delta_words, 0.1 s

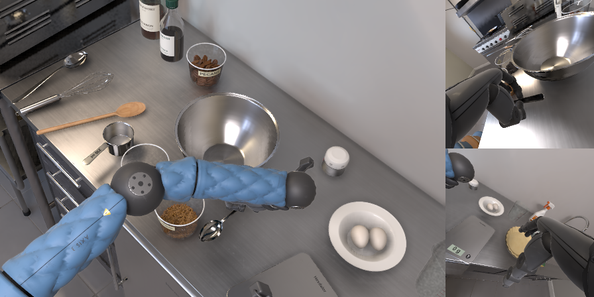R 217 760 236, 0 100 0, 89 0 46, 96, tips 17 -13 122, 29 106 124, 6 107 125, -18 107 121. L 123 965 608, 5 99 13, 91 1 -41, 0, tips 17 -34 108, 24 -53 109, 6 -44 66, -13 -42 59. Camera 1967, 6 78 62, 100 -8 0

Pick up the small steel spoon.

R right 0 tipaway 0 L left 4 up 27 near 4 tipnear 1 cw 4t501496498i500503498m500500501r500500500
